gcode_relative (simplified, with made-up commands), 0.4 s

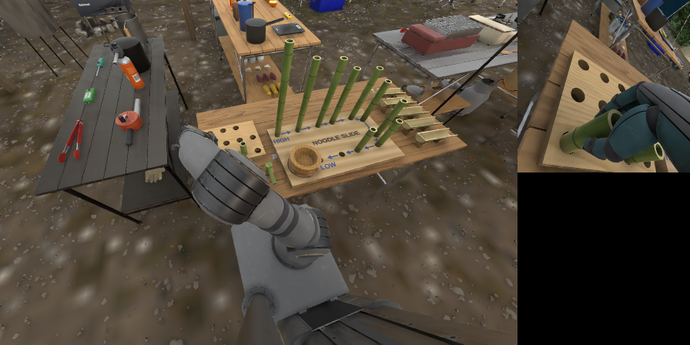R 486 191 92, 0 0 -100, 90 -44 0, 21, tips 13 22 104, 17 56 105, 3 55 106. Base. Head -17 59. Camera 5 139 653, 50 -15 -85, -29 -96 0

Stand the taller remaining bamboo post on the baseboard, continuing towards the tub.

G91 G1 X17.2 Y-34.5 Z32.7 A-0.3 B-1.3 C-7.3 S5.8
